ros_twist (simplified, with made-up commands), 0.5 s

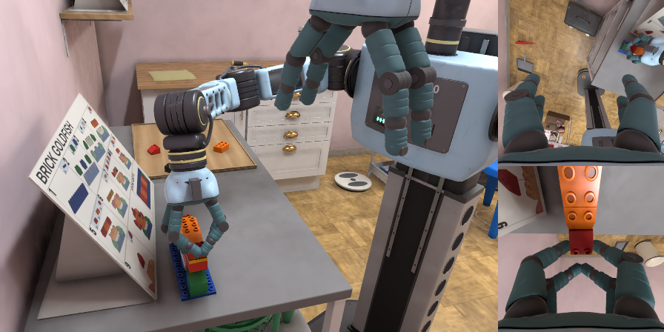R 597 -51 118, 7 31 -95, -95 32 3, 25, tips 19 -20 130, 19 21 131, -19 6 126, -19 -5 126. L 559 165 406, 0 0 -100, 0 -100 0, 112, tips 19 66 131, 19 -66 131, -19 -66 131, -19 66 131. Base. Camera 837 367 511, -56 -69 -45, -79 61 4

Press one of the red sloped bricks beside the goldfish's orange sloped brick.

right_twist: {linear: {x: 0.000, y: -0.002, z: 0.011}, angular: {x: 0.03, y: -0.01, z: -0.02}}
right_gripper: {position: 0.010}
right_thumb: {thumb_x: 0.000, thumb_y: 0.000, thumb_z: 0.000}
right_index: {index_x: 0.000, index_y: 0.000, index_z: 0.000}
right_middle: {middle_x: 0.000, middle_y: 0.000, middle_z: 0.000}
right_ring: {ring_x: 0.000, ring_y: 0.000, ring_z: 0.000}
left_twist: {linear: {x: 0.000, y: 0.000, z: 0.000}, angular: {x: 0.00, y: 0.00, z: 0.00}}
left_gripper: {position: 0.112}
left_thumb: {thumb_x: 0.000, thumb_y: 0.000, thumb_z: 0.000}
left_index: {index_x: 0.000, index_y: 0.000, index_z: 0.000}
left_middle: {middle_x: 0.000, middle_y: 0.000, middle_z: 0.000}
left_ring: {ring_x: 0.000, ring_y: 0.000, ring_z: 0.000}
cmd_vel: {linear: {x: 0.000, y: 0.000}, angular: {z: 0.000}}
